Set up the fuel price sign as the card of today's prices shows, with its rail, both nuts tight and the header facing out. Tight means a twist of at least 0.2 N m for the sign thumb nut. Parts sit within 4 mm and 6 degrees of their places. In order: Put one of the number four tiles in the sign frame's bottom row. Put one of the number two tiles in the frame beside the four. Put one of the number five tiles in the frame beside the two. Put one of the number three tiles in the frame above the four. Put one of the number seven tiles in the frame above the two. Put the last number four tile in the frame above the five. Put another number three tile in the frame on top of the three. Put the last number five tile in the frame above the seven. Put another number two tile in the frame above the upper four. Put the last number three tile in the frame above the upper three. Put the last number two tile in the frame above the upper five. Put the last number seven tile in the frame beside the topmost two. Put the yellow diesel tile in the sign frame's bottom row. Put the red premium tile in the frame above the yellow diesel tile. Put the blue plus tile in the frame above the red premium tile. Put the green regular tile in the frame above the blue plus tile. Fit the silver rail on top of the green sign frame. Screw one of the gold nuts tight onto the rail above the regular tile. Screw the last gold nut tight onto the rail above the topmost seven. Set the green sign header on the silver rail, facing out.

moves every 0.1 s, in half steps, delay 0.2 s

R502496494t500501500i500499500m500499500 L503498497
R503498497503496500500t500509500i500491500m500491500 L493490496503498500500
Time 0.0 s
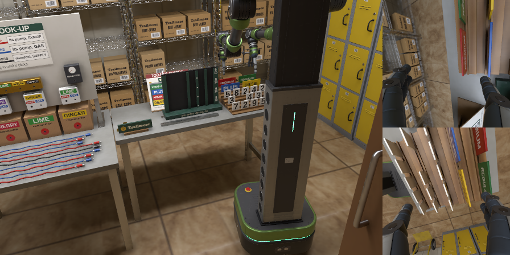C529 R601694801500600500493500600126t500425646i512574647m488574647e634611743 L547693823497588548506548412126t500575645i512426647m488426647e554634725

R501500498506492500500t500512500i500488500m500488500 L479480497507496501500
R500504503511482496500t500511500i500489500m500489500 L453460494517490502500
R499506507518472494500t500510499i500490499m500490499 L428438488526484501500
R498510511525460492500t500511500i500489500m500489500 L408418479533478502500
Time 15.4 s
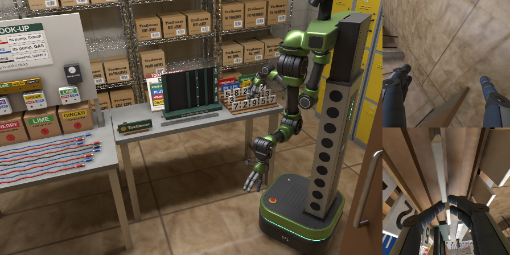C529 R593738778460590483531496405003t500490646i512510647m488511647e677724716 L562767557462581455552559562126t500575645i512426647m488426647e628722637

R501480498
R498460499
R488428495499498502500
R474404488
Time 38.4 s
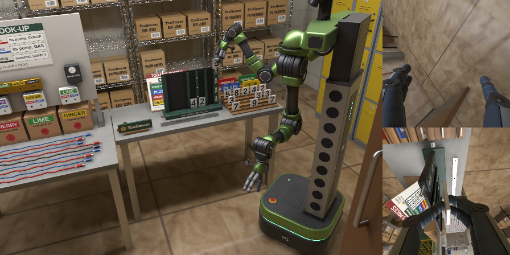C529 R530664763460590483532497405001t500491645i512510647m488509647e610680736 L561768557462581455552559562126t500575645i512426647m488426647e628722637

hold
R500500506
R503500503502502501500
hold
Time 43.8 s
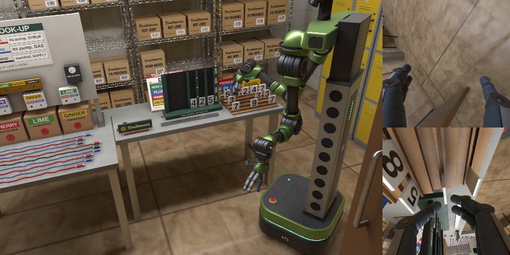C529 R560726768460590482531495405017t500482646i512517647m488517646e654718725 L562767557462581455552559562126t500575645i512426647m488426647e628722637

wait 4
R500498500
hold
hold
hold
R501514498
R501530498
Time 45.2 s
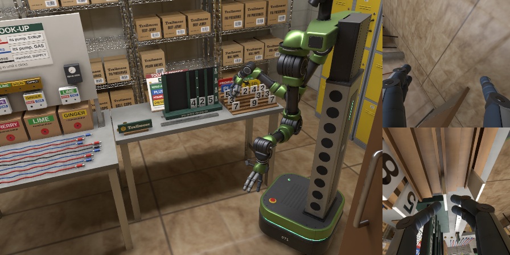C529 R559731768460590482531495405017t500482646i512517647m488517646e656718724 L562768557462581455552559562126t500575645i512426647m488426647e628722637

Rt500506500i500495500m500496500
Rt500506500i500495500m500496500
Rt500506500i500495500m500496500
Rt500501499i500500499m500496500
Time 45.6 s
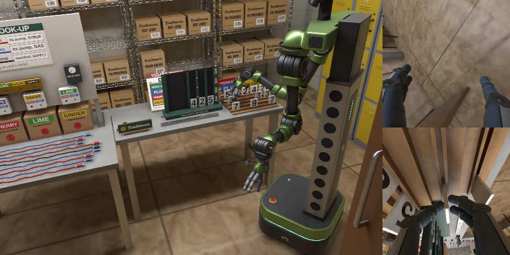C529 R559737768460590482531495405006t500489646i512512647m488513646e658719723 L562767557462581455552559562126t500575645i512426647m488426647e628722637

Rt500504498i500497498m500499499
Rt500507496i500494497m500497498
R501500498t500510495i500492497m500495497
Rm500494498
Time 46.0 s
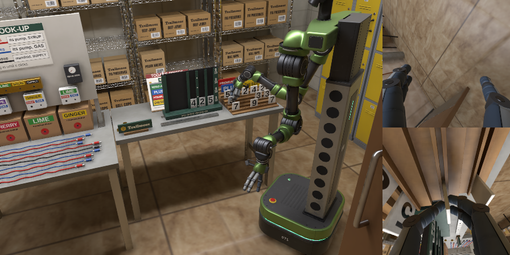C529 R559737768460590482531495405003t500491646i512511647m488511647e658719723 L562768557462581455552559562126t500575645i512426647m488426647e628722637

R501500498
Rt500508497
Ri500492497
hold
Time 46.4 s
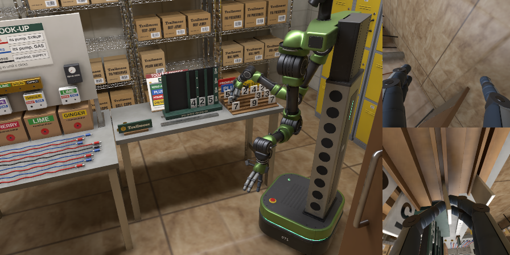C529 R559737767460590482531495405001t500492645i512510646m488511646e658719723 L562767557462581455552559562126t500575645i512426647m488426647e628722637

hold
R503482500
R501460498
R497422495500502500500
R488394490503502500500
R468376473503504500500
R444370457504506501500
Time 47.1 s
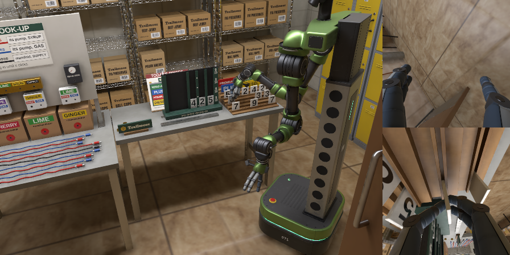C529 R559733767460590483531495405001t500492645i512510646m488511646e657719724 L562768557462581455552559562126t500575645i512426647m488426647e628722637

R422374441502506504500
R409382435500504506500
R401388434495502506500
R396388437490498505500m500493497
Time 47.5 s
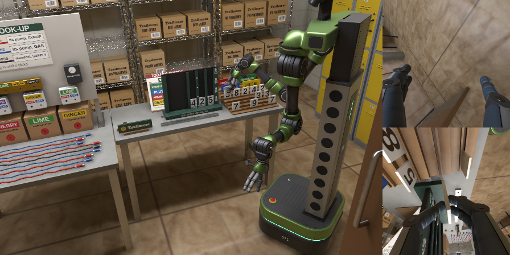C529 R552713762458590486528498404001t500492645i512510646m488511646e644713726 L562767557462581455552559562126t500575645i512426647m488426647e628722637

R391386449487494502500
R388384462487492500500
R386384479490492499500
R384384490494494498500
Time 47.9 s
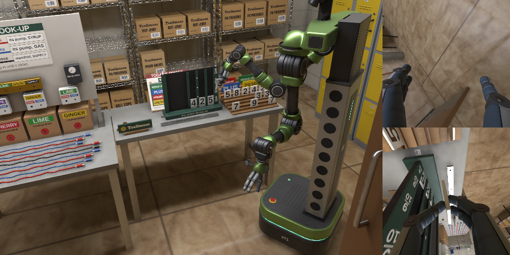C529 R535695751456588482529495404001t500492645i512510646m488511646e626702726 L561768557462581455552559562126t500575645i512426647m488426647e628722637

R381388506501498498500
R378394519507500498500
R381412535511502499500
R386432544513502500500
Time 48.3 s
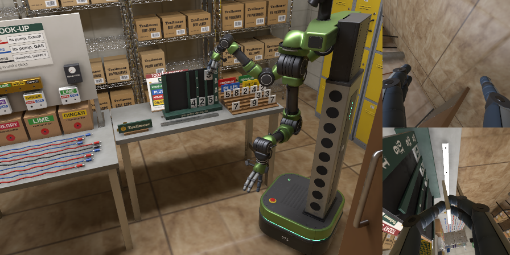C529 R516677748459588477532490406001t500492645i512510646m488511646e608681728 L561768557462581455552559562126t500575645i512426647m488426647e628722637

R408460545510502501500
R434482540507502501500
R464496530
hold
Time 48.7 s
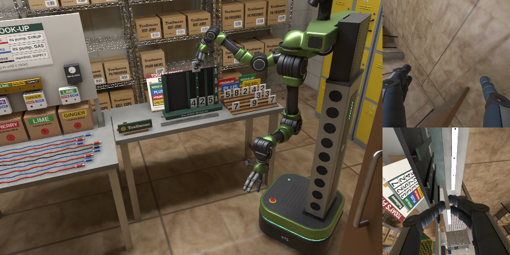C529 R497664754460590482531495405001t500492645i512510646m488511646e597657730 L561768557462581455552559562126t500575645i512426647m488426647e628722637

hold
R503500503
hold
hold
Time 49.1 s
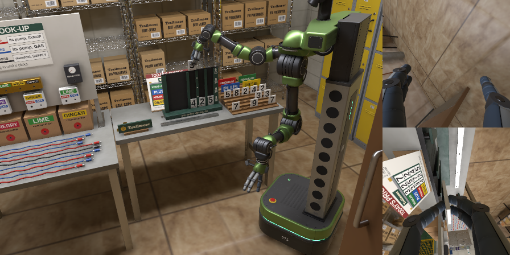C529 R492664757460590483531496405001t500492645i512510646m488511646e596650731 L561768557462581455552559562126t500575645i512426647m488426647e628722637

hold
hold
R504498501
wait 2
R501500511498500499500
R499506520494500498500
R498510527
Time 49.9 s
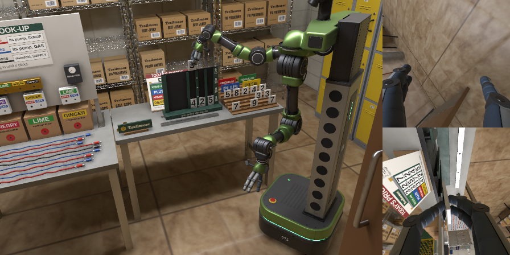C529 R492664757460590484531496405001t500492645i512510646m488511646e596650731 L561768557462581455552559562126t500575645i512426647m488426647e628722637

R498512527
R500512521
R501512511
R503518503
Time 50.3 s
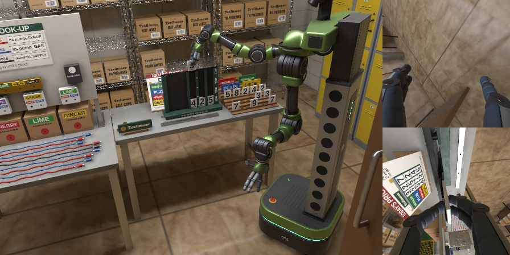C529 R491666761461590481531494405001t500492645i512510646m488511646e596647733 L561768557462581455552559562126t500575645i512426647m488426647e628722637

R504526498
R504534498
R504534498
R504524498
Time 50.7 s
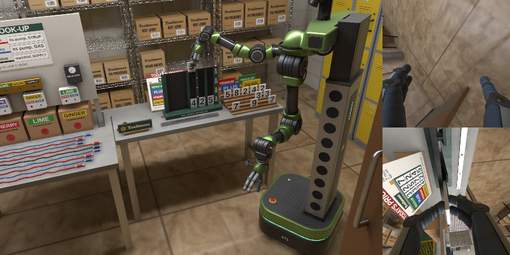C529 R490669762461590481531494405001t500492645i512510646m488510646e596648734 L561768557462581455552559562126t500575645i512426647m488426647e628722637

hold
hold
hold
hold
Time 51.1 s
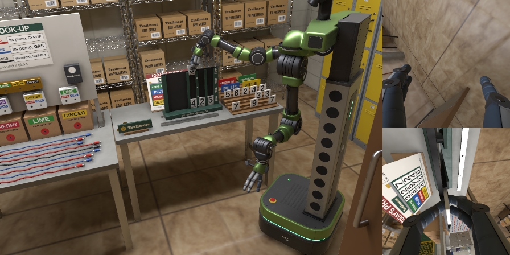C529 R491674762461590481531494405001t500492645i512510646m488510646e597651733 L561768557462581455552559562126t500575645i512426647m488426647e628722637

hold
R504494501t500504499i500496499m500497499
R504492501t500499500i500499500m500499500
Rt500499500i500502500m500502500
R503492500t500498500i500503500m500503500
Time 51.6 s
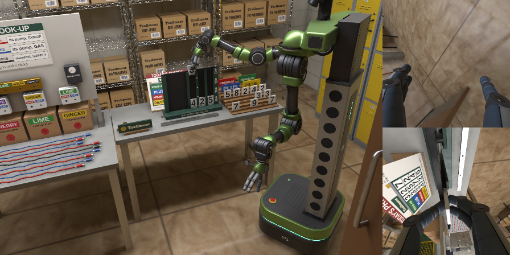C529 R491673762461590481531494405002t500491646i512510647m488511646e597651733 L561768557462581455552559562126t500575645i512426647m488426647e628722637

R503492500t500497500i500504500m500504500
R503488500t500492500i500506500m500506500
R503476500i500504500m500504501
R508462497501500498500
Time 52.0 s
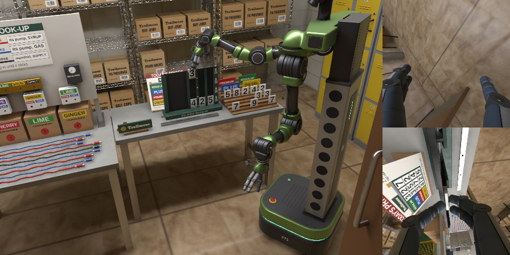C529 R490672762461590481531494405010t500487646i512514647m488515646e596650733 L561768557462581455552559562126t500575645i512426647m488426647e628722637

R524458478511494491500
R546468455518488482500
R571506432528484477500
R592548424533488481500
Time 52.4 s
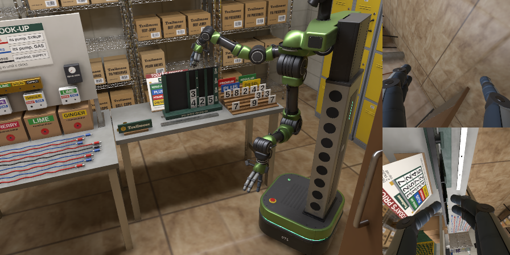C529 R492667760463591483532496405018t500482646i512517647m488517647e596648733 L561768557462581455552559562126t500575645i512426647m488426647e628722637

R605590427533494492500
R612612440530504505500
R619622460524510518500
R626622476518514526500
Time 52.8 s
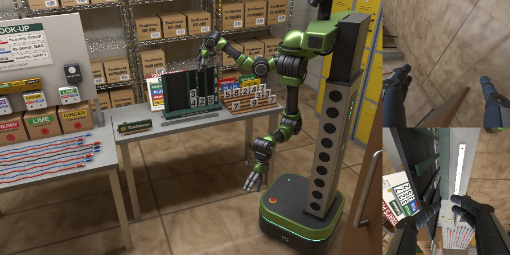C529 R506675749471596498537509408018t500482646i512517647m488517647e599665724 L561768557462581455552559562126t500575645i512426647m488426647e628722637

R633618493509514529500
R638612502502512528500
R640606512493508523500
R640604518485506514500
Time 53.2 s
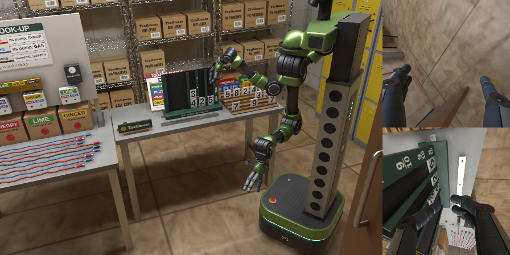C529 R525694746458590509529523407018t500482646i512517647m488517647e619696717 L562768557462581455552559562126t500575645i512426647m488426647e628722637

R638604521477500502500
R632606516471496494500
R621606512468492488500
R605602506468490485500
